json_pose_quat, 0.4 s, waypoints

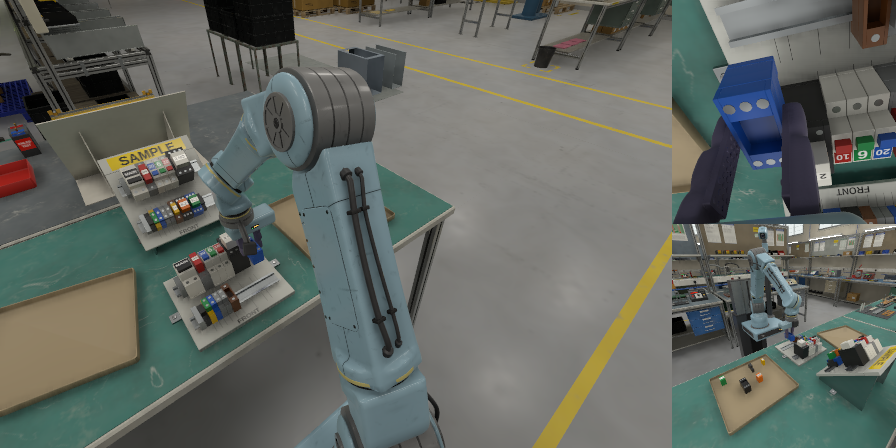R 538 -40 122, 0 0 -100, 0 100 0, 27. Base. Camera 5 131 654, 58 -48 -66, -63 -77 0
{"arm": {"position": [0.538, -0.040, 0.122], "rotation": [0.002, 0.001, 1.000, -0.002], "gripper": 0.027}, "base": [0.000, 0.000, 0.000]}

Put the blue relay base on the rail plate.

{"arm": {"position": [0.508, -0.009, 0.073], "rotation": [0.000, 0.001, 1.000, -0.003], "gripper": 0.017}}
